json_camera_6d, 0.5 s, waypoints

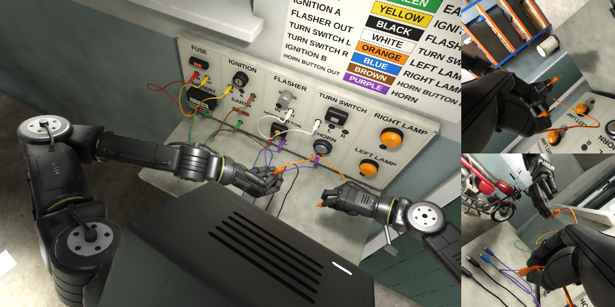R 238 123 734, -38 19 90, -79 -58 -21, 3, tips 11 30 105, 19 45 105, 5 47 105, -9 36 47, -18 35 43. L 103 48 708, 79 -34 51, -51 -83 24, 7, tips 13 -29 105, 20 -48 106, 5 -49 105, -9 -35 48, -18 -34 44. Base. Camera 868, -1 -54 -84
{"right": {"position": [0.238, 0.123, 0.734], "rotation": [-0.484, 0.792, -0.372, -0.787, -0.580, -0.211], "gripper": 0.003, "thumb": [0.011, 0.030, 0.105], "index": [0.019, 0.045, 0.105], "middle": [0.005, 0.047, 0.105], "ring": [-0.009, 0.036, 0.047], "little": [-0.018, 0.035, 0.043]}, "left": {"position": [0.103, 0.048, 0.708], "rotation": [-0.336, 0.448, 0.828, -0.511, -0.826, 0.240], "gripper": 0.007, "thumb": [0.013, -0.029, 0.105], "index": [0.020, -0.048, 0.106], "middle": [0.005, -0.049, 0.105], "ring": [-0.009, -0.035, 0.048], "little": [-0.018, -0.034, 0.044]}, "base": [0.000, 0.000, 0.000]}

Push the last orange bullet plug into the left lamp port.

{"right": {"position": [0.230, 0.118, 0.736], "rotation": [-0.482, 0.794, -0.370, -0.793, -0.575, -0.201], "gripper": 0.000, "thumb": [0.013, 0.043, 0.101], "index": [0.018, 0.037, 0.102], "middle": [0.004, 0.041, 0.103], "ring": [-0.009, 0.036, 0.046], "little": [-0.018, 0.035, 0.043]}, "left": {"position": [0.094, 0.044, 0.712], "rotation": [-0.326, 0.455, 0.829, -0.513, -0.821, 0.249], "gripper": 0.000, "thumb": [0.014, -0.044, 0.100], "index": [0.018, -0.040, 0.103], "middle": [0.005, -0.042, 0.102], "ring": [-0.009, -0.035, 0.047], "little": [-0.017, -0.034, 0.044]}, "base": [0.001, 0.062, -0.001]}
